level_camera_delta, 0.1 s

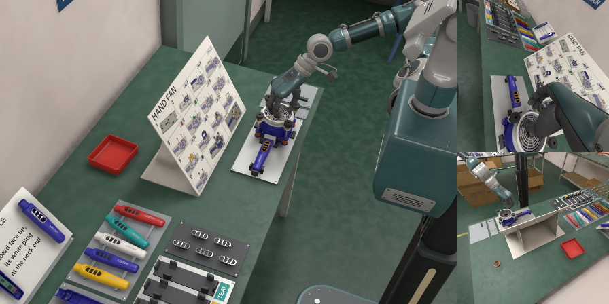R 224 1070 1220, 1 100 0, -89 1 -45, 30, tips 15 25 124, 23 69 126, 6 69 125, -10 40 66, -21 39 60. Base. Camera 1963, 4 72 69, 100 -5 0

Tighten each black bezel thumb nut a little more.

R492501503500480500499t500500500i500500500m500500500r500500500l500500500 B500500500
